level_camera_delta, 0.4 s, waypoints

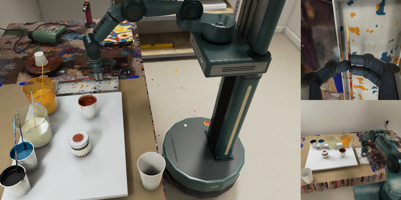R -243 808 1001, 2 98 18, 13 17 -98, 0, tips 0 -8 108, 10 5 109, -10 5 109. Camera 1624, 0 69 72, 100 -1 0

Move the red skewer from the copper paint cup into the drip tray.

R501505501501499499501t500503498i500499500m500499500
